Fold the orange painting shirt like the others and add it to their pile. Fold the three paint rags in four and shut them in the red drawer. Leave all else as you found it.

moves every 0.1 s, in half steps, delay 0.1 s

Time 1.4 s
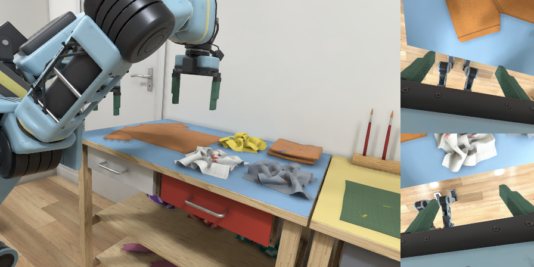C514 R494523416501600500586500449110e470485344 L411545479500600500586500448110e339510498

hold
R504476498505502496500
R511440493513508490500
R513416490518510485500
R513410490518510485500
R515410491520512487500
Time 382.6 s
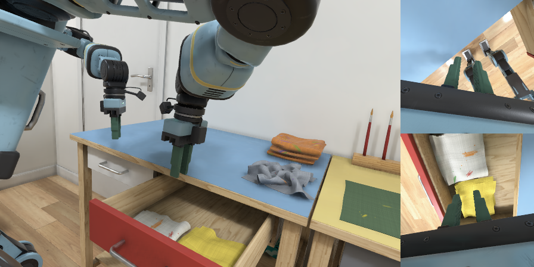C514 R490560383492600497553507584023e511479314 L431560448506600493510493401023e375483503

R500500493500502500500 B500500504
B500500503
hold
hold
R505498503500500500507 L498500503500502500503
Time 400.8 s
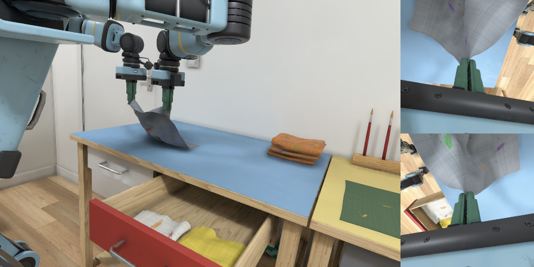C514 R472533458500600501566499575002e510472391 L430533495500600500434500425003e356463509

R490440496500506500500 L487440513500508500500
R482438491498508499500 L485436509500508500500e478464498
R476436490498508499500 L483434504500506500500
R476434490500506500500 L482436503500506500500
R476436490500506500500 L482436503500506500500
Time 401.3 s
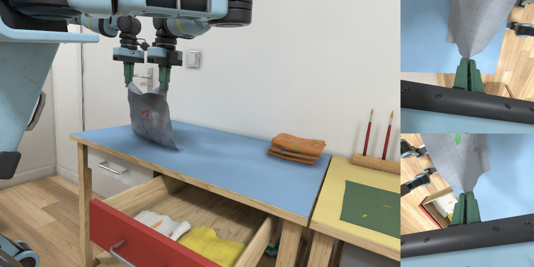C514 R468516456500600500571499571002e509463391 L427515498501600500429501429003e351455509

R477436491500508500500e492462502 L482436506499508502500
R479436489500508500500e490458501 L482436506499508502500
R479440489500506500500 L483440504500506500500
R485464493 L490464501
L497488501
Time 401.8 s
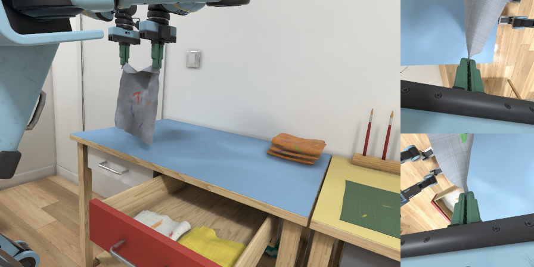C514 R462499453501600501575499567002e507453392 L422499499501600500425500434003e345448508

R502500501
hold
hold
hold
hold
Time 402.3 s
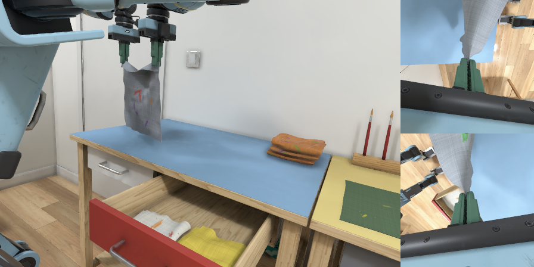C514 R462498453500600500575499567002e507453392 L422498499500600500425500434003e345447507

hold
hold
hold
hold
hold
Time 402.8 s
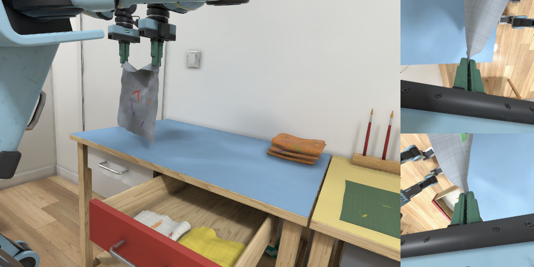C514 R462498453500600501575499567002e507453392 L422498499500600500425500434003e345447507

hold
hold
hold
hold
hold
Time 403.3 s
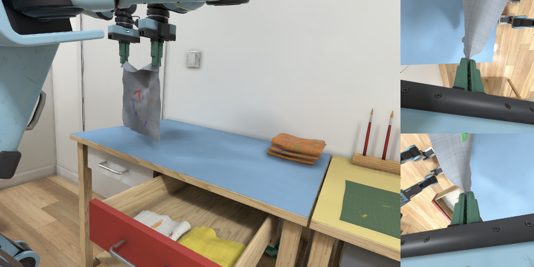C514 R462498453500600501575499567002e507453392 L422498499500600500425500434003e345447507

hold
hold
hold
hold
hold
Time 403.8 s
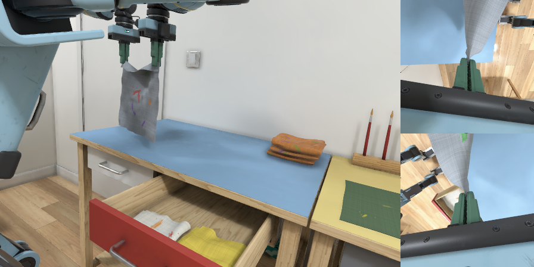C514 R462498453500600501575499567002e507453392 L422498499500600500425500434003e345447507

hold
hold
hold
hold
hold
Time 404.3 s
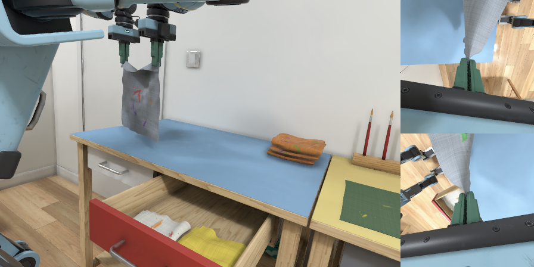C514 R462498453500600501575499567002e507453392 L422498499500600500425500434003e345447507

hold
hold
hold
hold
hold
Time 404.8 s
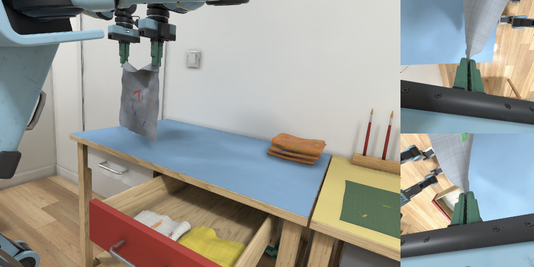C514 R462498453500600501575499567002e507453392 L422498499500600500425500434003e345447507

hold
hold
hold
hold
hold
R499510497500504500500 L499510506500502500500
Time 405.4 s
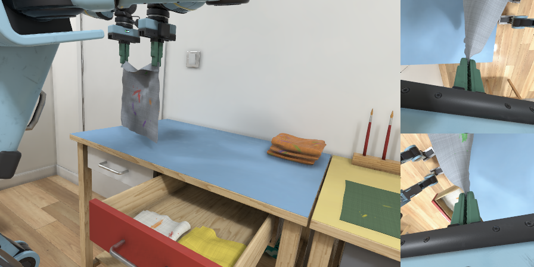C514 R462498453500600501575499567002e507453392 L422498499500600500425500434003e345447507

R499520494 L496522510500504500500
R500526493500504500500 L495528511500506500500
R500526493500504500500 L497526512e496506502
R502528497 L501526510500502500500
R504528500500502500500 L503528507
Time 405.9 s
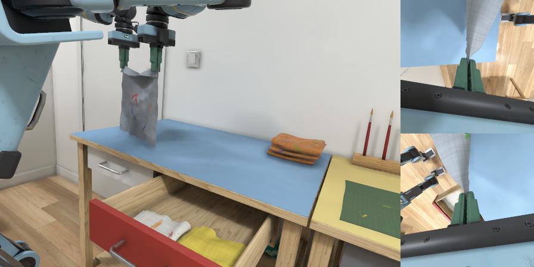C514 R462503452500600500577499564002e508455391 L421504501500600500423500436003e344450508

R505530503 L504530505
R507528504 L506528506
R514528511 L514528511501500498500
R523526519504500498500 L522528518502500497500
R529526522 L529526522505500496500
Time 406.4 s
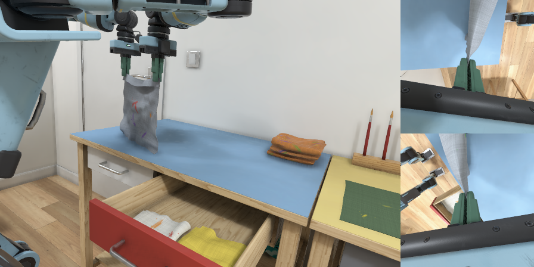C514 R464511453500600500577499563002e509460391 L423511503500600500423500437003e346453509

R529526522503500495500 L529526522
R527526521503500495500 L529524522502500497500
R528526524505500496500e500508504 L528526524503500495500
R534532528505500496500e500508504 L533532527506500494500e523512498
R539538531506500494500 L538538530507500493500e525514497
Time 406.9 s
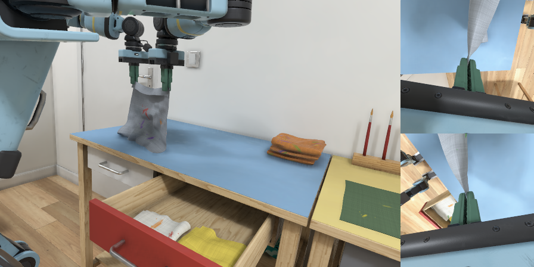C514 R471519460504600504577495564002e509463392 L431518510504600503423505437003e351458509

R540540534507500493500 L541538532507500493500e528518496
R538542533507500493500 L541544532504500493500e531524496
R541540532505500491500 L540542534505500491500
R540540534507500493500 L540542534508500491500
R538544533508500491500 L541544532508500491500
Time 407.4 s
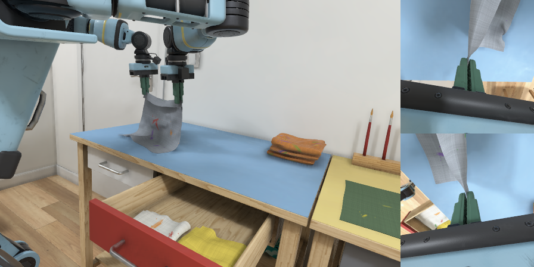C514 R482529469510599508576487563002e508468394 L441529518510599508423513437003e359463508

R543542533509500489500 L543542533509500489500
R543542533509500489500 L542542535509500489500
R542542535510500487500 L542542535509500489500
R542544535510500487500 L542542535510500487500
R538540533509500489500 L539540531509500489500
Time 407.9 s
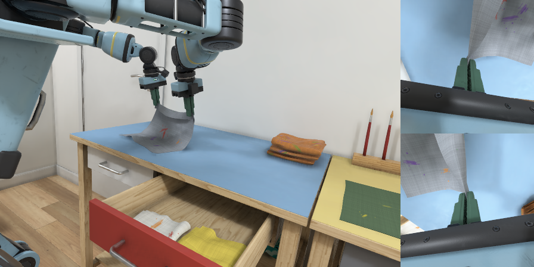C514 R494541478519597516575475562002e506475397 L453541528519597515425524439003e368472506

R523524519506500494500 L524524517506500494500
L509508505
hold
hold
hold
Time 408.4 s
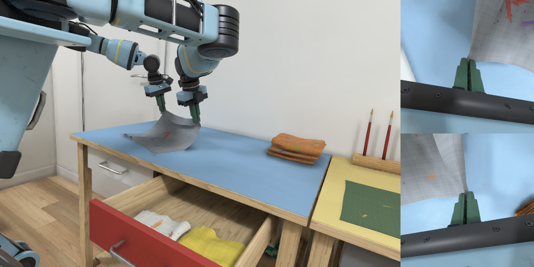C514 R499547482524595520573469561002e505478399 L458547532524595520426531440003e372477504

hold
hold
R500500500
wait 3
R488500493499500502500e501492498 L486498492496498502500e492488505
R477498484497498505500 L474498482495498504500
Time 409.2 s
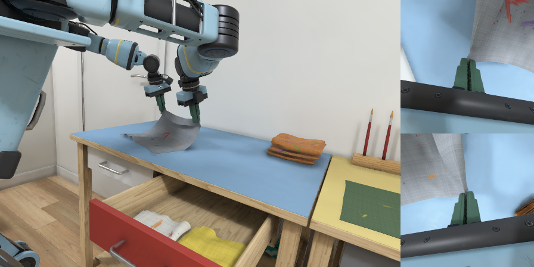C514 R499547482524595520573469561002e505478399 L458547532524595520426531440003e372477504

R473498479493498507500 L470498477496498507500
R473500479493498507500 L469502474495498509500
R476508478493498507500 L471508475493498507500
R476516478493498507500 L471516475493498507500
R476520478493498507500 L471520475493498507500
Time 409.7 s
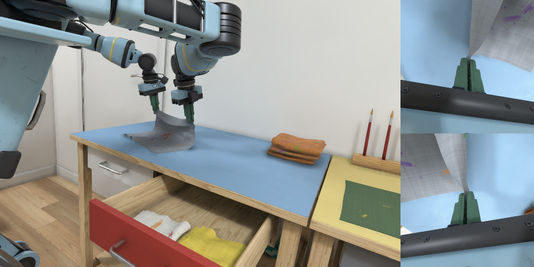C514 R492547477518597515574477563002e506477397 L451547526518597515426524437003e367474506

R476518478494498506500 L472518473493498507500
R476518478496498507500 L471518475493498507500
R474520477495498509500 L471520475493498507500
R474524477492498509500 L474526474493498507500e493502503
R474528477492500509500e499508502 L474528477493500507500
